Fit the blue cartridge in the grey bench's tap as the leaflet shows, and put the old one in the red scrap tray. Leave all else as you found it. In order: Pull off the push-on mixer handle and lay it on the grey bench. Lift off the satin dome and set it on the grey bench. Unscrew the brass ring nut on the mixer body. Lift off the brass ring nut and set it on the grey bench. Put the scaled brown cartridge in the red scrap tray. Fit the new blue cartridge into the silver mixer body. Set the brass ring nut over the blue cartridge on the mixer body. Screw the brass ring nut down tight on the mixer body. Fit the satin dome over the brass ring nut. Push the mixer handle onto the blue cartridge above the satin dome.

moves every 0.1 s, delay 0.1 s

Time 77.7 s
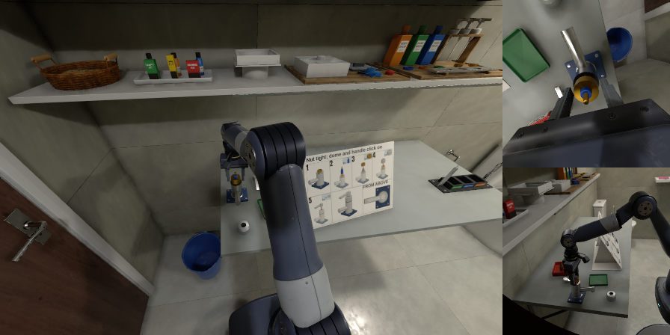C540 R482638394500600500404500472052e510549320 E488540

R500500499499441501500
R501499499499442501500
R501499499500442500500
R501499499501441500500
R501499500500441501500
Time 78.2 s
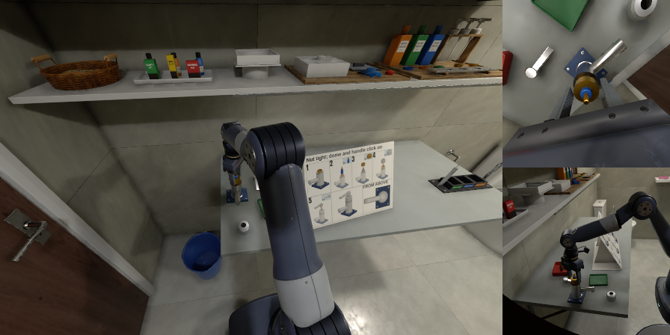C540 R482639394500600500484500401052e510549320 E488540

R501499500500441501500
R501499499500441501500
R501499499500455500460
R501499499500478500460
R500499499500494500460
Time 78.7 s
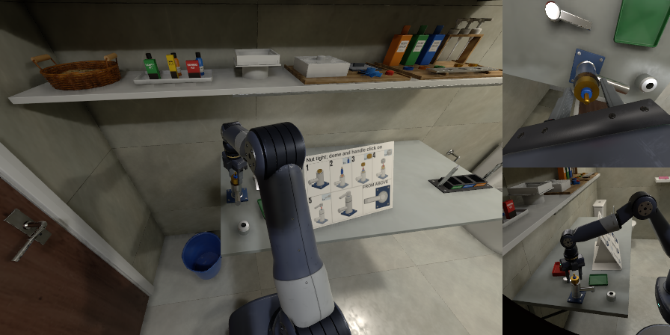C540 R482638394500600500572500430043e510549320 E488540

R500499499500500500460
R500499499500501500490
R500499499500501500490
R500499500500513500490
R500499500500537500500
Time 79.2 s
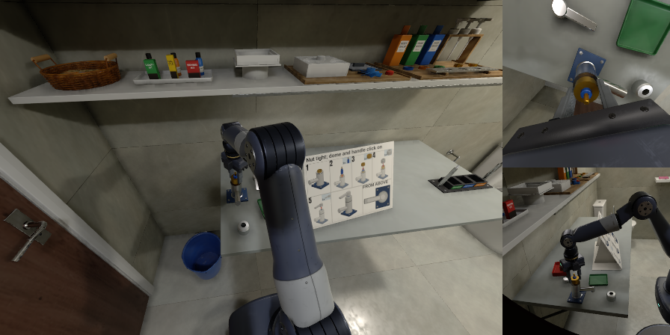C540 R482638394500600500571500429041e510549320 E488540

R500499500500554500500
R500499500500559499500
R500499500500559499500
R500499500500559499500
R500499500501560499500
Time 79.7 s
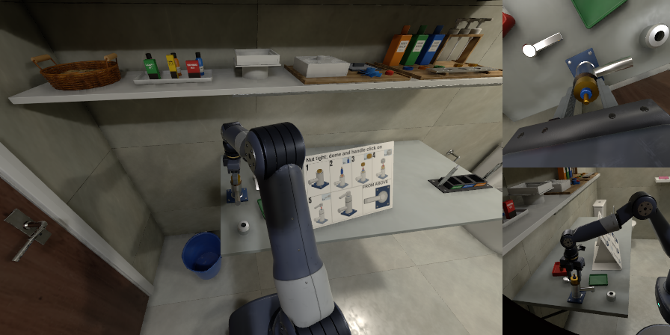C540 R482639394500600500478500402041e510549321 E488540

R500499500501560499500
R500499500501560499500
R500499500501559499500
R500499500501559499500
R500499500500560498500
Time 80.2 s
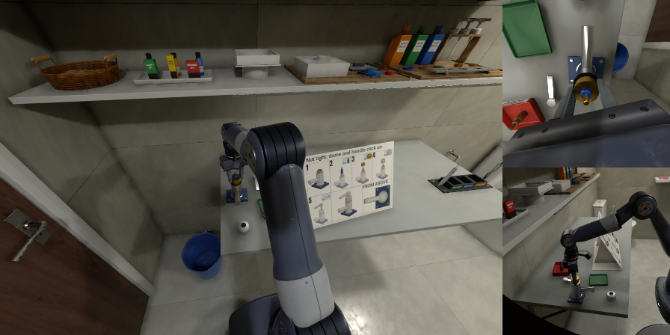C540 R482639394499600500403499476041e510549320 E488540

R501499500500560498500
R501499500500559498500
R501499500500561498500
R501499500500560498500
R501499500500559498500
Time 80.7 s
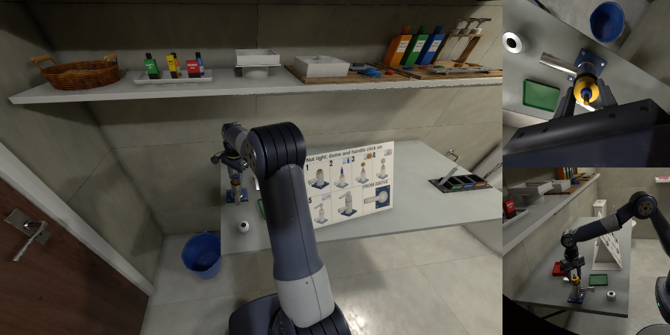C540 R482639394499600500437499577041e510549320 E488540

R501499500499560499500
R501499500499560499500
R501499500499560499500
R501499500499560499500
R501499500500560499500
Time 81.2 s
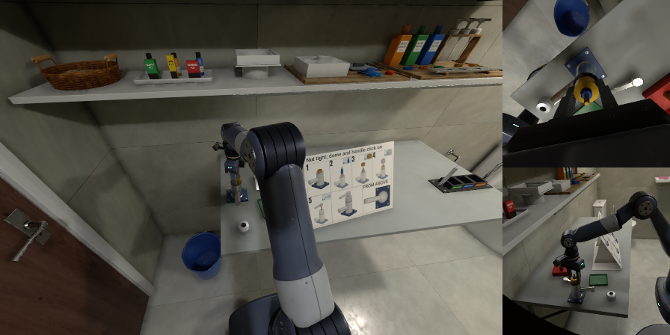C540 R482639394500600500542500591041e510549320 E488540

R501499500500546500500
R501499500500522500500
hold
hold
R501499499500501500511
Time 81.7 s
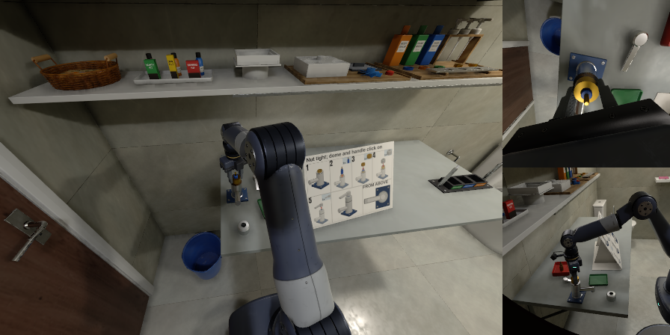C540 R482639394500600500582500557041e510549321 E488540

hold
hold
hold
R501500499500496500500
R501499500500475500500
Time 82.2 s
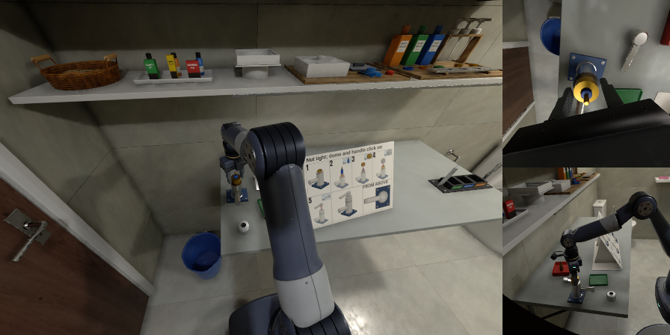C540 R482639394500600500582500557052e510549320 E488540

R501499500500453500500
R500499499500443501500
R500500499500442501500
R501499499500441500500
R501499499500440500500
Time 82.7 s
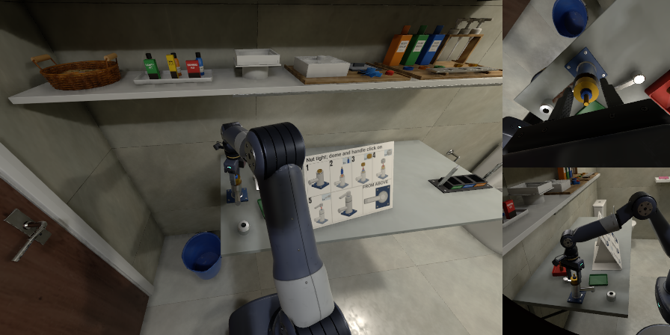C540 R482639394500600500504500600052e510549320 E488540

R501499499499441501500
R501499499499442501500
R501499499500441501500
R501499499500441501500
R501499499500441501500
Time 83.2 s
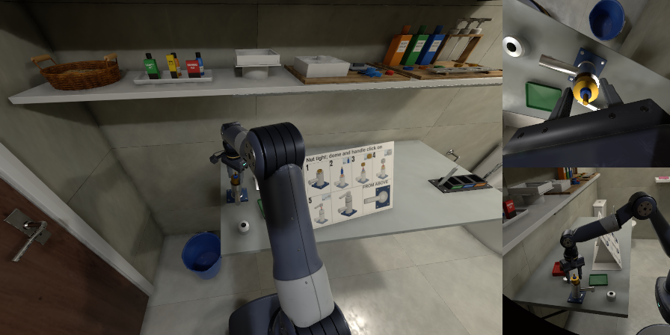C540 R482639394500600500412500547052e510549320 E488540

R501500500500441501500
R501499499500441500500
R501499499500442500500
R500499499500441501500
R501500499500441501500
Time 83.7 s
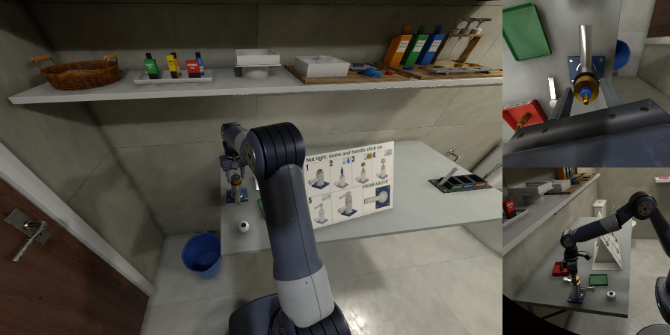C540 R482639394500600500419500442052e510549320 E488540

R501499499500441500500
R501499499500442500500
R500499499500441501500
R501499499500441501500
R501499500500441500500
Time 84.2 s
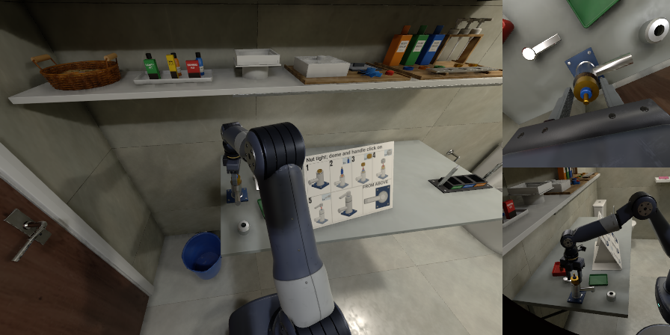C540 R482639394500600500518500402052e510549320 E488540

R501500500500446500460
R500500499500466501460
R501499499500488500460
R501499500500498500460
R501499500500504500490
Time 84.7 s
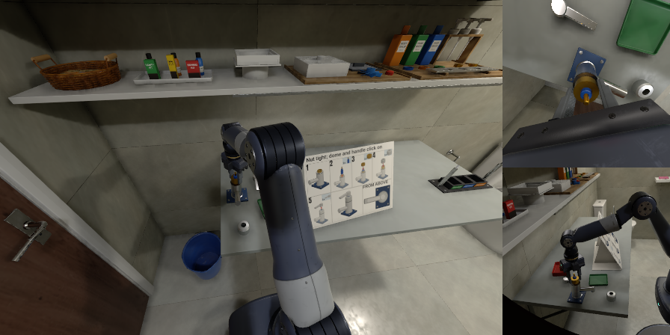C540 R482639394500600500573500431041e510549321 E488540

R501499500500525500490
R501499500501548500490
R501499500501558499500
R501499500500559499500
R501499500500558499500
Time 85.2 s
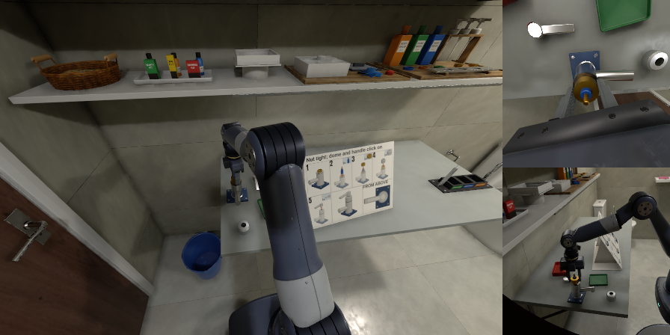C540 R482639394500600500511500401041e510549321 E488540

R501499500500560499500
R501499500500560499500
R501499500500558499500
R501499500501558499500
R501499500501559499500
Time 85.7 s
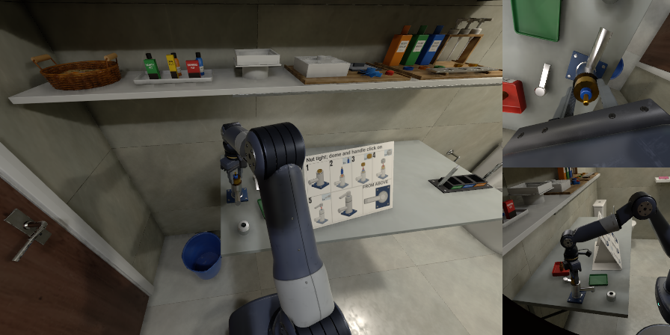C540 R482639394500600499416499446041e510549321 E488540

R501499500501560499500
R501499500501560499500
R501499500500559498500
R501499500500559498500
R501499500500559498500
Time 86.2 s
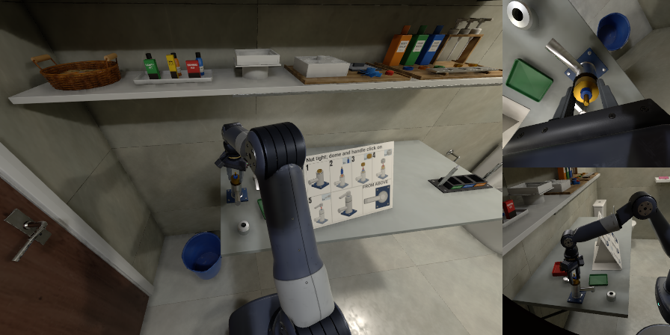C540 R482639394499600500410499543041e510549321 E488540

R501499500500559498500
R501499500500559498500
R500499500500559499500
R500499500500558499500
R500499500500559499500
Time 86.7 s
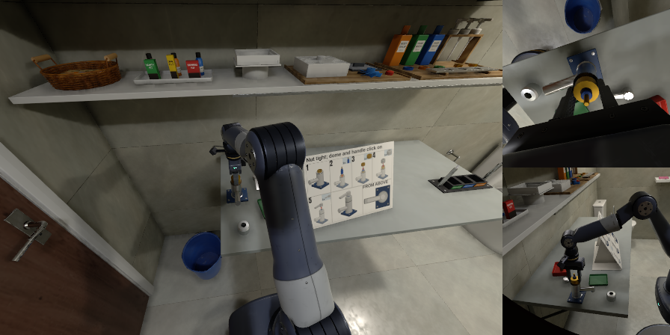C540 R482639394500600501510499600041e510549320 E488540

R500499500500560499500
R500499500500555500500
R500499500500534500500
R500498500500512500500
hold
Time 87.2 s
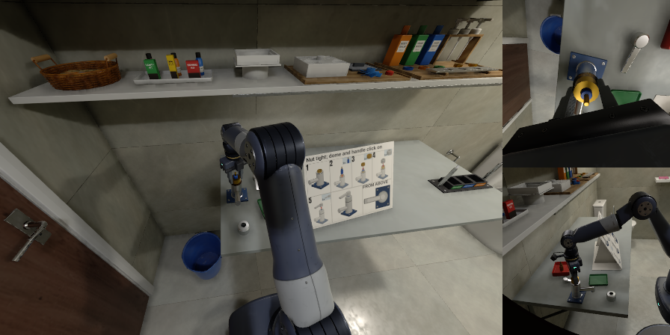C540 R482639394500600500581500558041e510549321 E488540

hold
R500498500500500500511
hold
R501499499500499500500
R501500499
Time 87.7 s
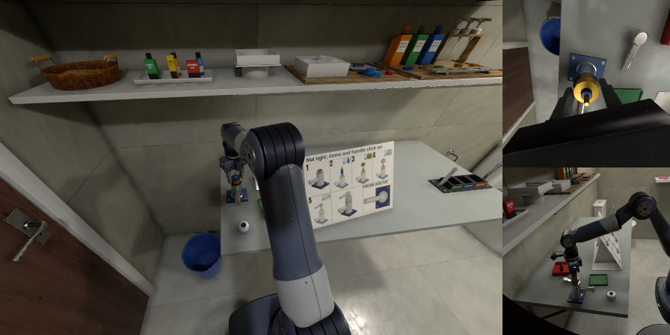C540 R482639394500600500583500556052e510549321 E488540

R501499499500496500500
R501499499500475500500
R501499499500453501500
R501500499500443501500
R501500499500441500500
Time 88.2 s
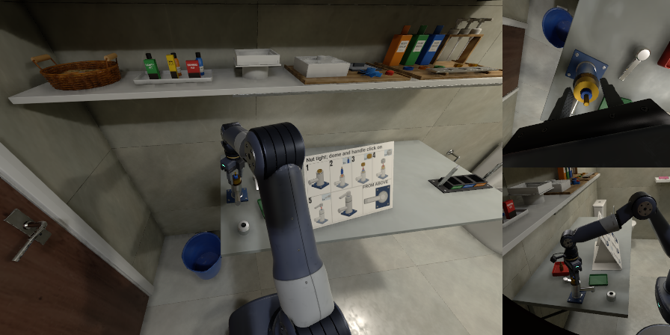C540 R482639394500600500547500588052e510549320 E488540

R500499499500442500500
R500499499500441501500
R501499499499441501500
R501499499499441501500
R501499499500441501500
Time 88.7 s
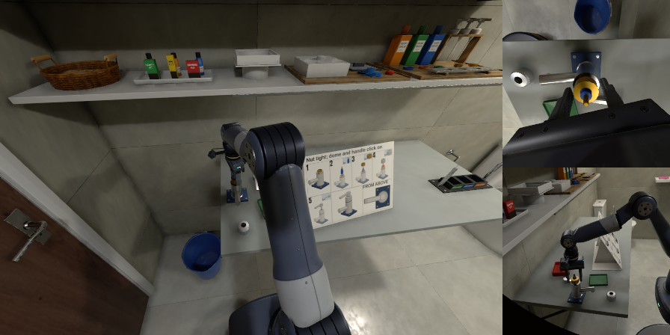C540 R482639394500600500441500581052e510549321 E488540

R501499500500442501500
R501499499500441500500
R501500499500441500500
R501499499500442501500
R501499499500442501500
